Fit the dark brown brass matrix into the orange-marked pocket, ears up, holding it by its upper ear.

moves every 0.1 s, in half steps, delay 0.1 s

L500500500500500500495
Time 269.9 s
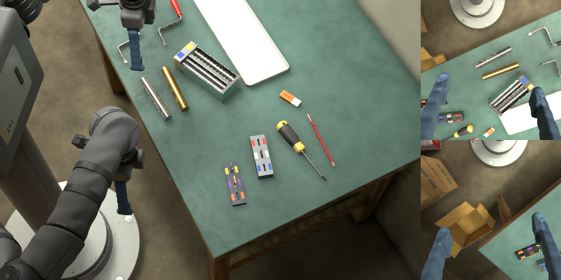C563 R449839397500600500512500599124e415772321 L452823483500600500512500599124e445786561

L505502496500488500500
L513506493498468501491
L524514485498436501500
L539524478496406499495
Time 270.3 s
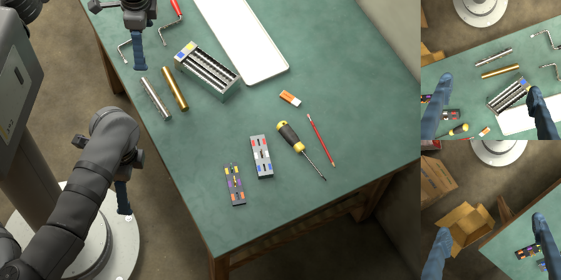C563 R449839397500600500512500599124e415773321 L454824481499600499496501600115e446787560

L551532469494384500500
L559536464492372503489e530556470
L562538461491368503500
L566540459489366506489
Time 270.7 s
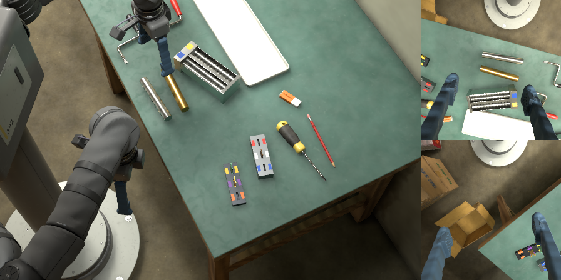C563 R449839397500600500512500599124e415772321 L462829477500600496439503579099e450793557

L566540458487366507500
L566540458486366507489
L566540458484366510500
L568540459483366512488e511564473
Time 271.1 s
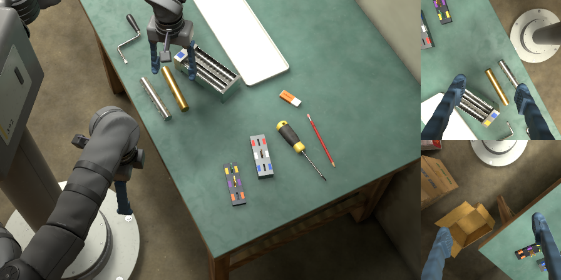C563 R449839397500600500512500599124e415772321 L474836469501599488400501503077e455806550

L568540459482368515500e509564471
L568542459481368517489e507560472
L566540458480368522500e506558470
L566540459479368524489e506554470
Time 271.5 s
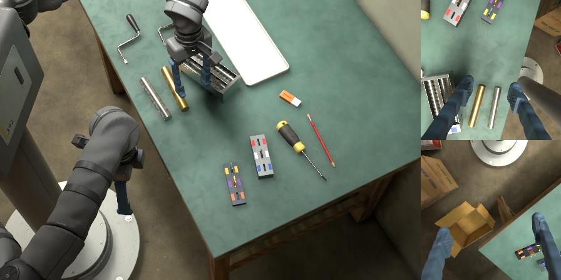C563 R449839397500600500512500599124e415772321 L484842463502598481420490441055e456814546

L567540457480370528500e505554466
L566540459479370531489e504552464
L567540457480370533500e504552463
L566540458479372535488e502546463
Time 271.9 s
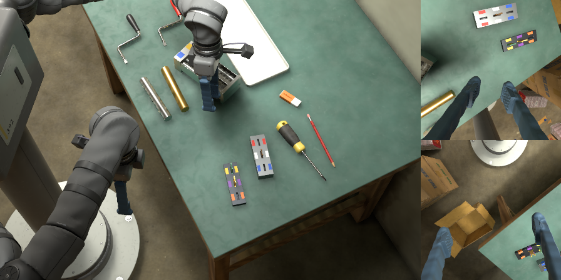C563 R449839397500600500512500599124e415772321 L496849456504596472486473405033e457823541

L566540459478374540500e502540463
L566540459477374542500e502538463
L566542459477374544500e502536463
L564544458476376547500e501536461
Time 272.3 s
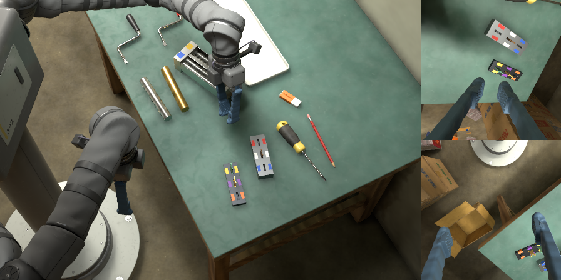C563 R449839397500600500512500599124e415772321 L508857448505593462567469432021e458831532

L564546460477378549500e500538458
L562548461478382550500e499534460
L559550464480398545500e498532458
L554550466481422536500
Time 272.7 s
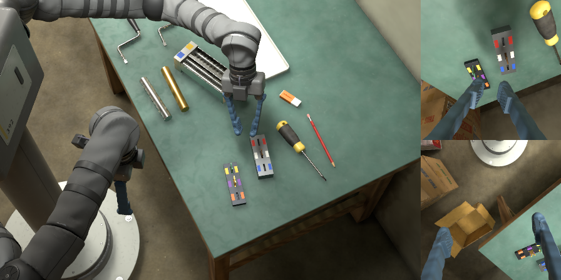C563 R449839397500600500512500599124e415772321 L518864442507590456598486487021e458836527

L547548471485448522500
L540544475
L529536481
L521526486
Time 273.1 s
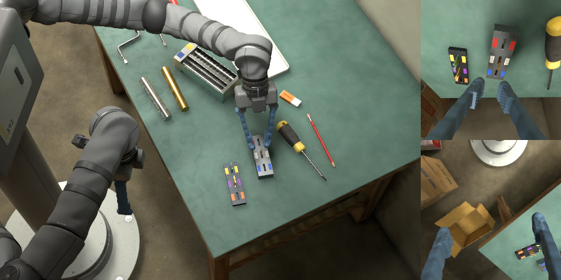C563 R449839397500600500512500599124e415772321 L526873437508587451599500517021e458841519

L514516491
hold
hold
hold
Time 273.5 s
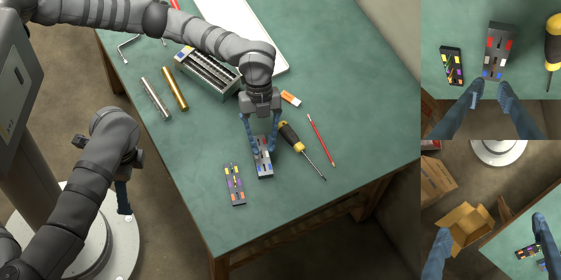C563 R449839397500600500512500599124e415772321 L528875436509587451599500517021e458841517

L500504500500500500496
L502518499498500501500
L503534497498500501494
L503542497
L501542497
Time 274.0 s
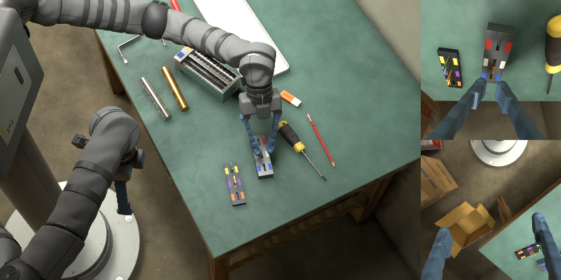C563 R449839397500600500512500599124e415773321 L528878436508586450599500517015e458843516

L500534500
L500526500
hold
hold
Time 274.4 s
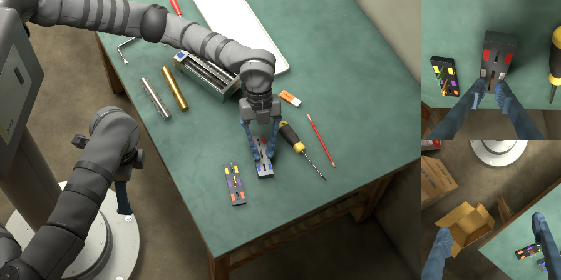C563 R449839397500600500512500599124e415772321 L528883436508586450599500517015e457845516

hold
L500500500500500500485
hold
hold
hold
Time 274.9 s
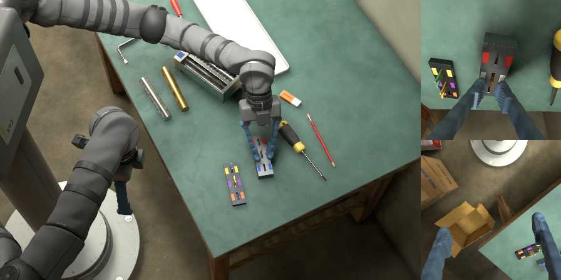C563 R449839397500600500512500599124e415772321 L528884436508586450599500517015e456845516

hold
hold
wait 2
L500492500
L500484500
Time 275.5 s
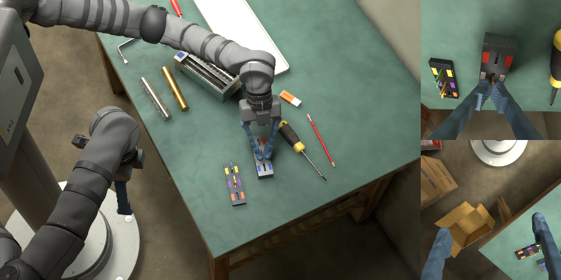C563 R449839397500600500512500599124e415772321 L528884436508586450599500517002e456845516

L500470500
L500458500
L500452500
L500452500
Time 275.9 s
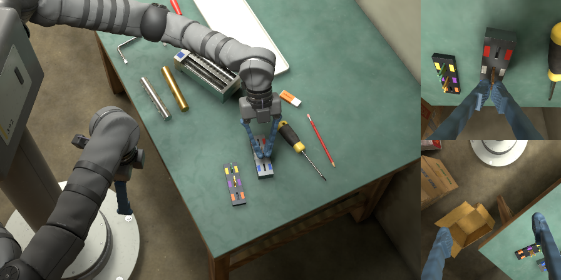C563 R449839397500600500512500599124e415772321 L528879436509586450599500517002e458842516

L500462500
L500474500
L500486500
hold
